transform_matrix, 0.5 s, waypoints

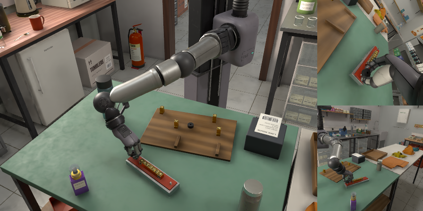R 193 -685 51, 0 0 -100, 99 15 0, 18, tips 13 23 104, 20 54 105, 5 53 105, -8 36 48. Base. Camera 800 -1006 749, -65 47 -59, 62 79 -5
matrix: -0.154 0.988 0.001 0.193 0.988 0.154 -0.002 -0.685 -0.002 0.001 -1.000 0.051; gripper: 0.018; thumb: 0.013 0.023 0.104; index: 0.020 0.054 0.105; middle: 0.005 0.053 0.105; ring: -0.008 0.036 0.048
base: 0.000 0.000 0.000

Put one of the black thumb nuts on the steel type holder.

matrix: -0.154 0.988 0.002 0.193 0.988 0.154 -0.002 -0.686 -0.002 0.001 -1.000 0.048; gripper: 0.003; thumb: 0.013 0.029 0.103; index: 0.019 0.052 0.105; middle: 0.005 0.050 0.104
